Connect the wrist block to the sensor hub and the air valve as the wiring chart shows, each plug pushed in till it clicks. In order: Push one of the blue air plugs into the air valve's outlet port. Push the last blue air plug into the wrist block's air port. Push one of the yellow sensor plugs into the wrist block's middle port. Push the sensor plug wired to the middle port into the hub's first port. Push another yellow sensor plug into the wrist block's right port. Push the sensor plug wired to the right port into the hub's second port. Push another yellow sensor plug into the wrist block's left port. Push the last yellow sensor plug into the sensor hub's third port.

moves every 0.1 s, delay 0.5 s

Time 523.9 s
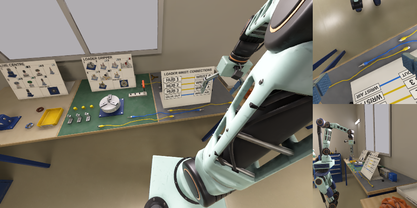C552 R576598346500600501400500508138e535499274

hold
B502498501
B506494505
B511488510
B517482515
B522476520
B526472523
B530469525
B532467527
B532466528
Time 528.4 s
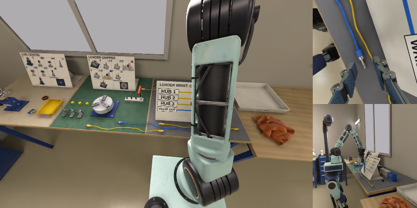C552 R568657331500600500522500598036e526514308

R498506498500497501500
R496511497500495502487
R496514496501493503500
R496514496501494503497
R497513497501496501500
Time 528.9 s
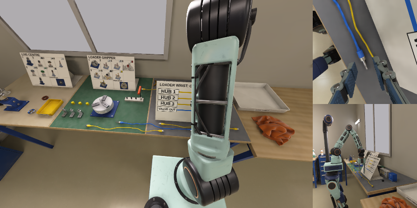C552 R568658331500600500522500598035e526514308

R497514498500498501500
R498516499
R499517500
R500514500
R500509500
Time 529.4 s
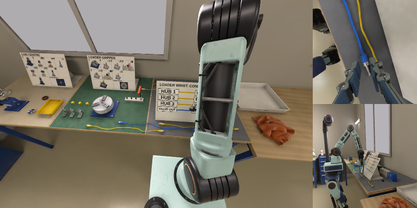C552 R566665329496600501512500599021e533516312

R500504500
hold
hold
R500500500500500500479
hold
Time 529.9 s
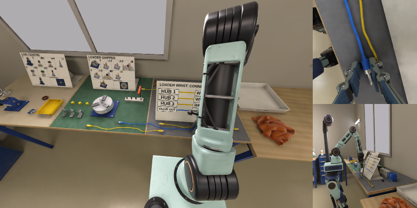C552 R566673328496600500512501599021e538521317

hold
hold
R500498500
R500491500
R500484500
R501477500
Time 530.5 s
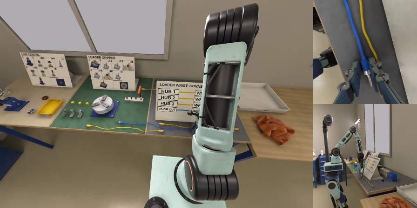C552 R565673328496600500512500599014e538521317

R500476500
R500484499
hold
hold
hold
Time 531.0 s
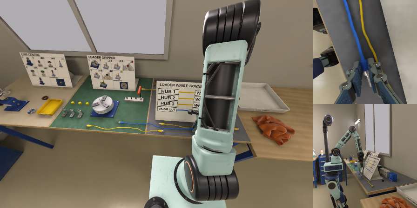C552 R566668329496600500512500599014e535517313

R504491499
R511482498e495492489
R525482494e503494492
R537486492500499500500e513498497
R546491490e522502503
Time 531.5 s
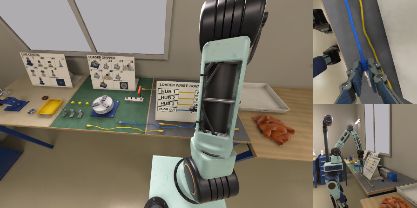C552 R566662328496600500512500599014e532515310

R550496489
R552500489500499499500
R552501490500498499500
R552502491500497499500
R551503493499496499500
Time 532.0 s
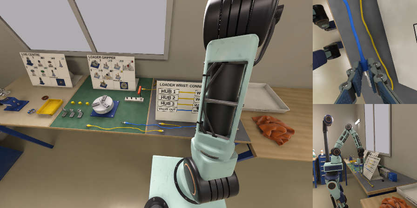C552 R576655326496600501511500599014e534512306

R552504496500494499500
R551503499500492499500
R546500505500488499500e526518508
R538497514500484499500e519516507
R526493524500479499500e511511505
